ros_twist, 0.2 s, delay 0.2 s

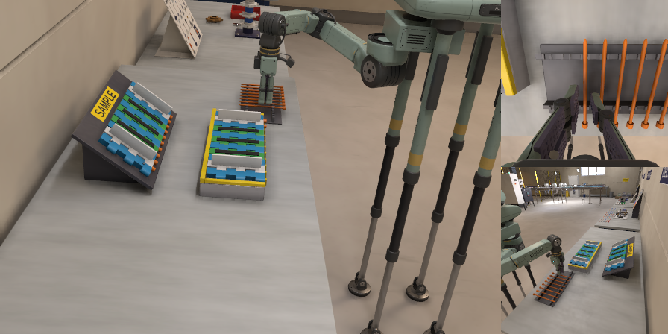R 601 -4 64, 0 0 -100, -2 -100 0, 18. Base. Camera 717 1834 769, -4 -88 -47, -100 1 7

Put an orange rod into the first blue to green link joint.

twist: {linear: {x: 0.000, y: -0.001, z: -0.041}, angular: {x: 0.00, y: 0.00, z: 0.00}}
gripper: {position: 0.018}
cmd_vel: {linear: {x: 0.000, y: 0.000}, angular: {z: 0.00}}
